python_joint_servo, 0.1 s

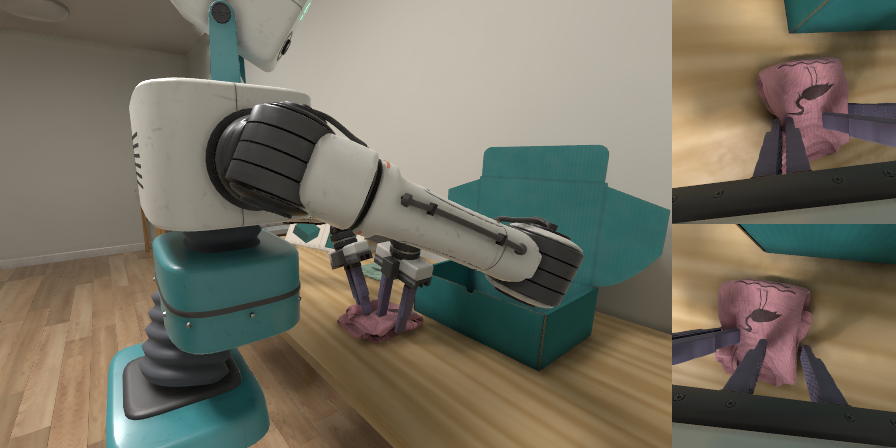R joints 65 24 -80 104 -109 83 75, 400 -12 38, -1 20 -98, 2 -98 -20, 52. L joints 47 45 -66 115 -113 70 63, 400 84 22, 8 -41 -91, 1 -91 41, 6. Torso joints 374. Base. Camera -89 -558 405, 52 83 -20, 85 -53 0
right.servo_j([1.128, 0.426, -1.399, 1.809, -1.911, 1.447, 1.307])
right.gripper.move(0.052)
left.servo_j([0.826, 0.787, -1.160, 2.004, -1.964, 1.228, 1.102])
left.gripper.move(0.006)
torso.move(0.374)
base.move(0.000, 0.000, 0.000)

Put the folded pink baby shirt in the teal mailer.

right.servo_j([1.116, 0.417, -1.414, 1.796, -1.933, 1.437, 1.307])
left.servo_j([0.825, 0.787, -1.161, 2.004, -1.964, 1.227, 1.101])
left.gripper.move(0.005)
